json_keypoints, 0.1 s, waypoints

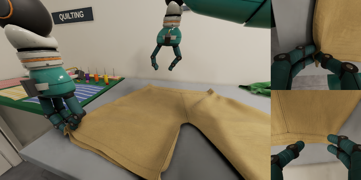R 610 -129 900, 19 0 -98, 29 96 6, 44, tips 0 -31 145, 12 30 147, -12 30 147. L 371 164 785, -3 -10 -100, -29 -95 10, 0, tips 0 5 142, 12 -8 145, -12 -9 145. Base. Head 0 23. Camera 190 0 961, 92 0 -39, 0 -100 0
{"right": {"points": [586.5, -129.5, 1017.3, 600.2, -159.9, 897.7, 618.8, -98.9, 901.4], "thumb": [0.0, -31.0, 145.4], "index": [11.5, 30.0, 146.8], "middle": [-11.5, 30.1, 146.9]}, "left": {"points": [374.1, 175.1, 904.9, 367.7, 154.1, 786.5, 373.5, 173.2, 784.5], "thumb": [0.0, 5.5, 142.0], "index": [11.5, -8.4, 144.9], "middle": [-11.5, -9.0, 145.2]}, "base": [0.0, 0.0, 0.000], "head": [-0.002, 0.400]}

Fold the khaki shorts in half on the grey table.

{"right": {"points": [585.4, -129.5, 1002.6, 600.3, -159.8, 883.2, 618.1, -99.1, 886.8], "thumb": [0.0, -30.9, 145.4], "index": [11.5, 30.1, 146.7], "middle": [-11.5, 30.3, 146.9]}, "left": {"points": [374.0, 175.4, 904.7, 367.9, 154.4, 786.3, 373.5, 173.4, 784.3], "thumb": [0.0, -12.4, 131.7], "index": [11.5, 8.3, 136.7], "middle": [-11.5, 7.6, 136.8]}, "base": [0.0, 0.1, 0.000], "head": [-0.016, 0.400]}
